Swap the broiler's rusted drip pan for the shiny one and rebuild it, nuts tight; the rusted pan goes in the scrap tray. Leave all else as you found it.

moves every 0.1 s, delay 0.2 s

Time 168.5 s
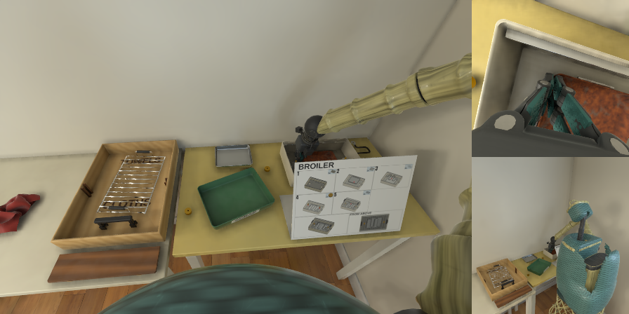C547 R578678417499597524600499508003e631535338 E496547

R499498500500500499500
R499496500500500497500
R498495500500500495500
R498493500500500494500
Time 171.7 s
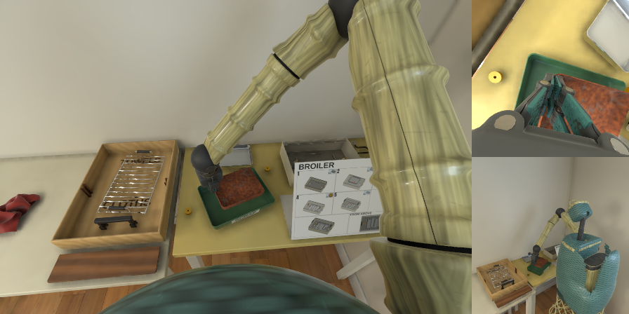C547 R480668366498597526591490541003e557518355 E496547

hold
hold
hold
hold
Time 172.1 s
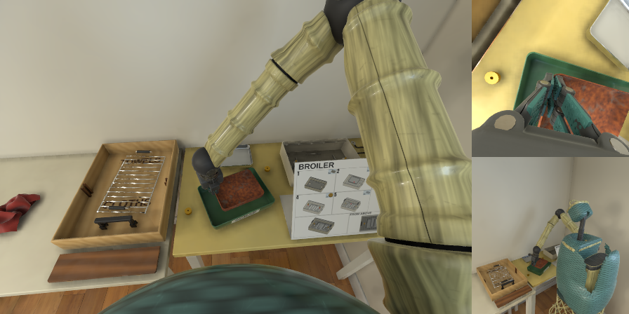C547 R480670366498597526591491541003e556521357 E496547

R501512499500499498500
R503524498
R502526498501500498500
R501519500501500499500
R501513499
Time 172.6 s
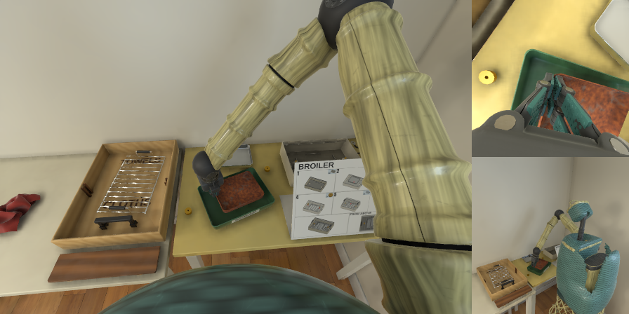C547 R480675366499597526590489542003e554524358 E496547

R501509499
hold
R499502500500500500510
R499500500500500500509
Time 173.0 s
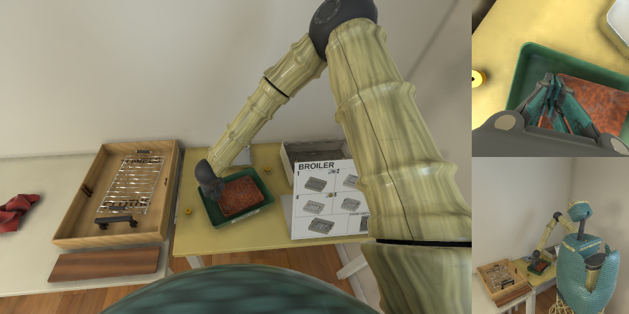C547 R481682366499596527590489542003e553530360 E496547

R500500499
hold
hold
hold
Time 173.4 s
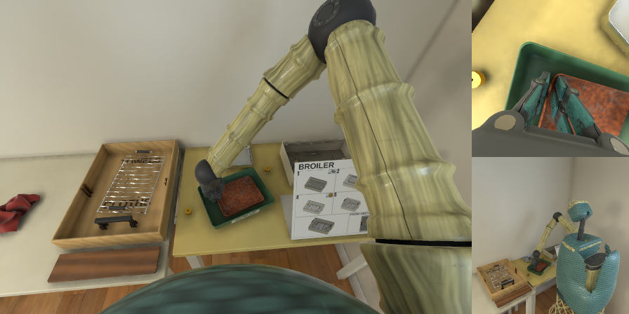C547 R481682366499596526590489542015e553531361 E496547

R500488498
R500477498500500500504
R499472505501501500500
R499474515501503501512
R497479530502506502500
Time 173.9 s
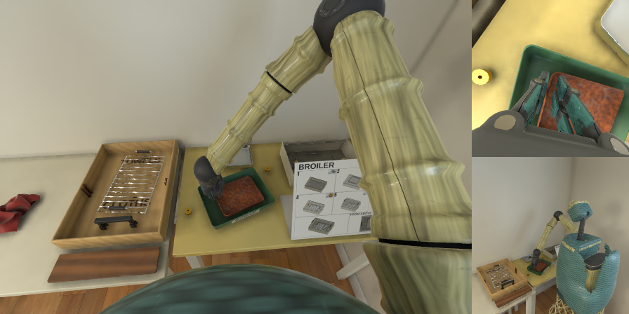C547 R481676366499596527590489542019e554526359 E496547

R496485542503507503509
R496487548503507503500
R497487549504508503510
R497487548504508503500
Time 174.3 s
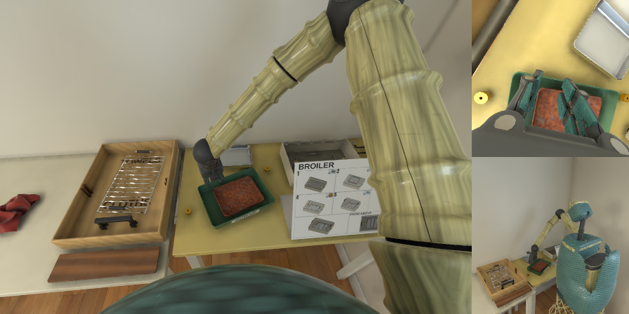C547 R479668380499595530594491534038e558521357 E496547

R496488548504508504509
R496488549504508504500
R497488548504507504508e500504502
R497488545504507503500
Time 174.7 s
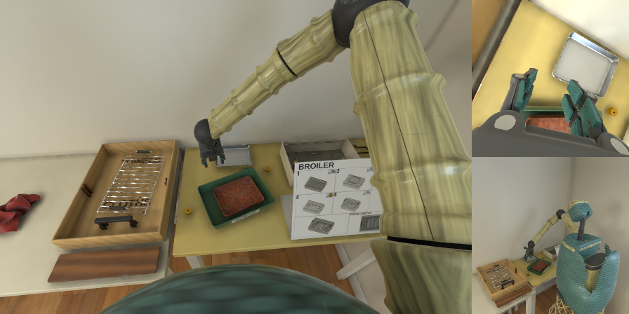C547 R478662401498594535597494522058e561523357 E496547

R497488540504506503504
R497491532503505503500
R498494522502503502500
R499497511
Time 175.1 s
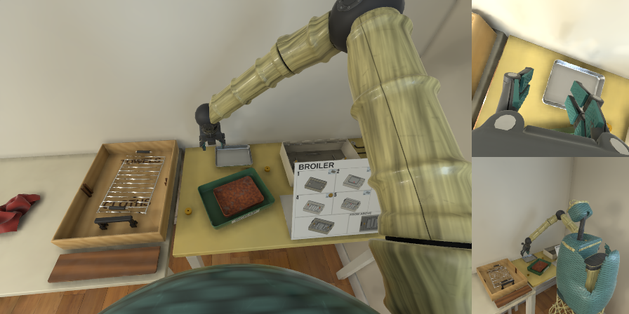C547 R477657420497592539599498512070e561525359 E496547

hold
hold
hold
hold
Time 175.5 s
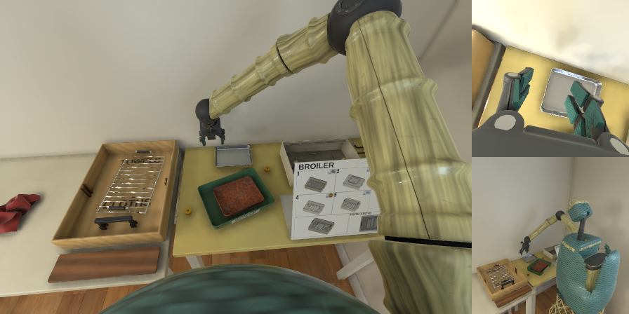C547 R476656424497591540599499510070e561527359 E496547

R500513504500501501481
R499526509500501501460
R499536513500500500460
R499536514501500500474
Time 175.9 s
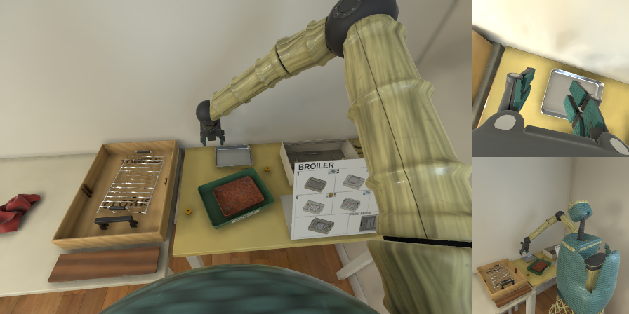C547 R476660425496591540600500509056e560528360 E496547

R500530511
R500521508
R500517507
R499516506
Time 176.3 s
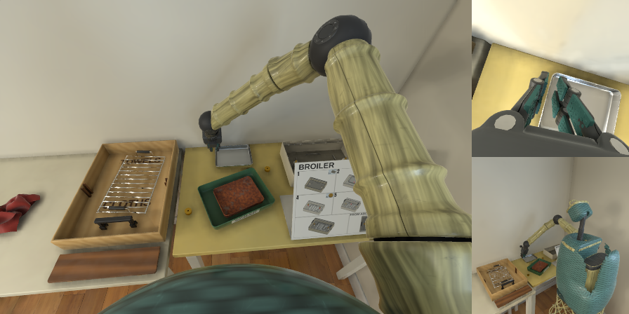C547 R476674430497591541600500509019e557540363 E496547

R499515506
R499513505
R500507503
R500502501
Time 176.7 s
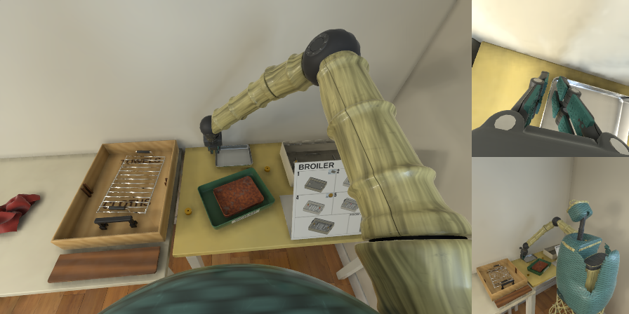C547 R476681433496591541600500509019e555546365 E496547

hold
R500499500500500500482
R500499500
hold
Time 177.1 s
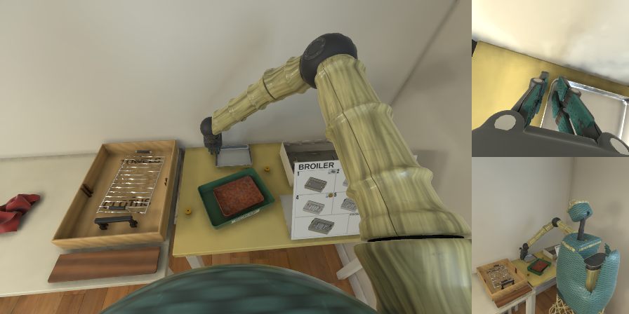C547 R476682434496591541600500509019e554548366 E496547

hold
hold
hold
hold
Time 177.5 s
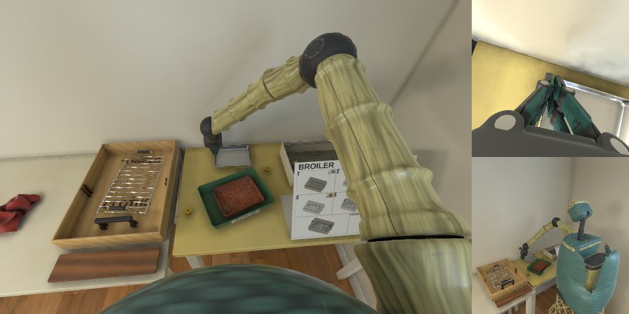C547 R476682434497591541600499510003e554548366 E496547

hold
R499498499500500499500
R499496499500500496500
R498495500500501495500
R498493500500500494500
R499484500501500495500
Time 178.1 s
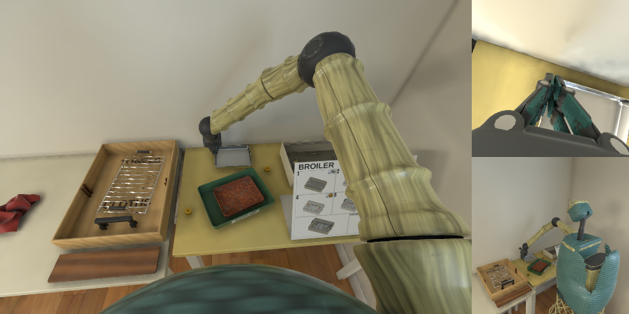C547 R475681434499591541599496510003e552547365 E496547

R500471500
R502456499
R506448498
R520453496499500499500e522465489
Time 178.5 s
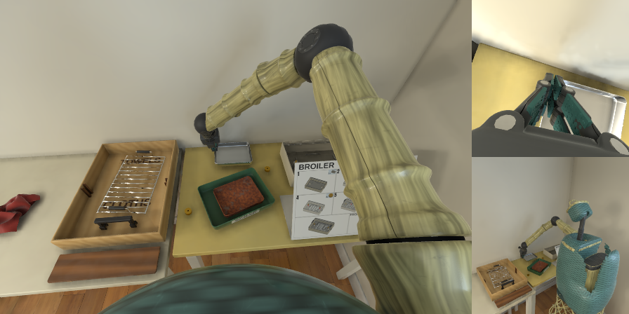C547 R475674434505591542599491509003e550542364 E496547

R535465494
R547481493
R554493491
R557500490
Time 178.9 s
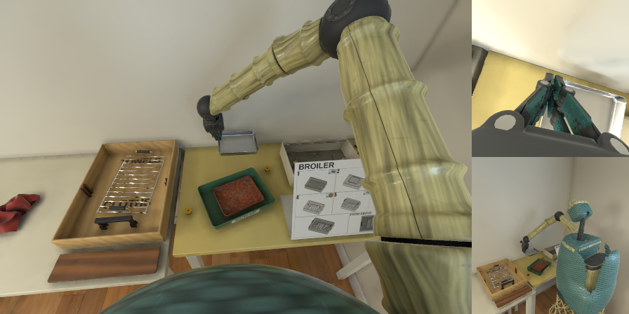C547 R484655432505591542599490509003e561527359 E496547

R556500491
R555500491
R555500491
R556501490
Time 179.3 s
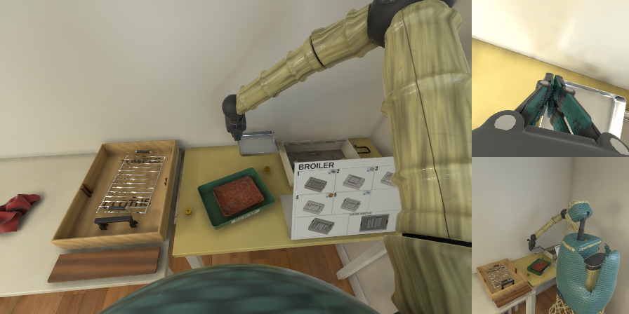C547 R507654428505591542599491509003e579522355 E496547

R555500491
R555500491
R555500490e537494482
R555499490500501499500
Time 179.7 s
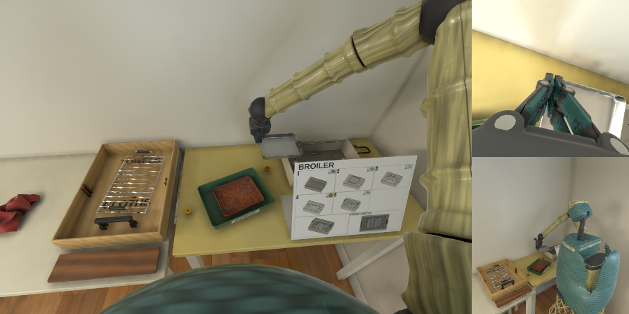C547 R531654425505591542599491509003e598519349 E496547

R555500490
R555500491
R553502491
R546511492
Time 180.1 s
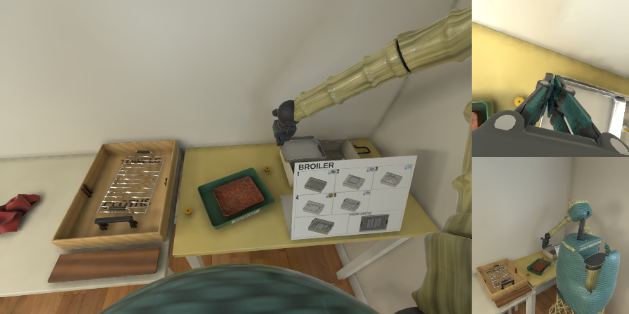C547 R555655421505590542599491508003e616518340 E496547

R537522493
R521526496
R507523499
R500512500
